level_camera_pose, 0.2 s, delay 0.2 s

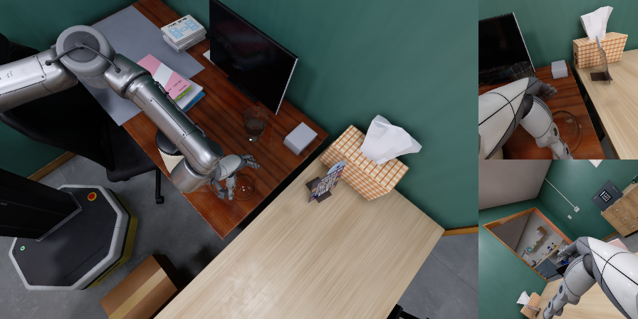R -442 405 -401, 66 5 75, 75 -11 -65, 104, tips 9 -10 133, 25 112 135, 7 113 135, -11 113 131. L 24 706 224, 32 92 -22, -55 0 -83, 104, tips 8 15 131, 26 -122 131, 6 -124 134, -12 -123 129. Camera 780, 1 92 39, 100 -1 0
R389601150566505575575489435104t500500500i500500500m500500500r500500500 L506676306532592478445500417104t500500500i500500500m500500500r500500500

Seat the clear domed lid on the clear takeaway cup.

L507686306533592478445500416104t500500501
